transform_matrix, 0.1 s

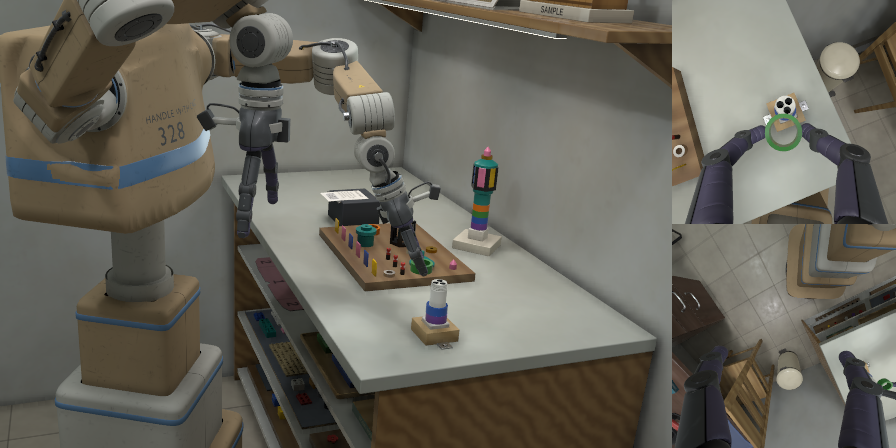R 313 -267 354, 0 0 -100, 0 100 0, 126, tips 0 -74 146, 0 74 147. L 528 102 151, 43 8 -90, 17 -99 0, 36, tips 0 26 146, 0 -27 146. Base. Camera 591 -1253 701, -16 93 -34, 98 18 5
right matrix: -1.000 0.001 -0.002 0.313 0.001 1.000 0.001 -0.267 0.002 0.001 -1.000 0.354; gripper: 0.126; thumb: 0.000 -0.074 0.146; index: 0.000 0.074 0.147
left matrix: 0.887 0.169 0.429 0.528 0.152 -0.986 0.076 0.102 0.436 -0.002 -0.900 0.151; gripper: 0.036; thumb: 0.000 0.026 0.146; index: 0.000 -0.027 0.146
base: 0.000 0.000 0.000

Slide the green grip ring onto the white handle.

right matrix: -1.000 0.001 -0.001 0.313 0.001 1.000 0.000 -0.266 0.001 0.000 -1.000 0.354
left matrix: 0.887 0.164 0.431 0.529 0.149 -0.987 0.067 0.098 0.436 0.004 -0.900 0.151; gripper: 0.021; thumb: 0.000 0.021 0.145; index: 0.000 -0.019 0.144
